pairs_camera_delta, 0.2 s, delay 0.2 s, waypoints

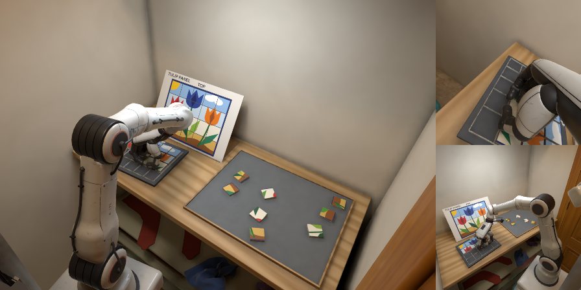R -299 86 1209, -11 86 49, -89 -31 33, 4, tips 24 48 154, 26 85 157, 9 62 105, -14 57 94, -31 56 85. Base. Camera 858, 4 -78 -62

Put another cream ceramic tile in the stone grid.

position x=+6 y=-7 z=+7 rotation rx=+0.7 ry=+0.0 rz=+0.0 grip=+1 thumb thumb_x=+0 thumb_y=-1 thumb_z=+1 index index_x=+0 index_y=-1 index_z=+0 middle middle_x=+0 middle_y=+0 middle_z=+0 ring ring_x=+0 ring_y=+0 ring_z=+0 little little_x=+0 little_y=+0 little_z=+1 | base forward=+0 left=+0 turn_left=+0.0
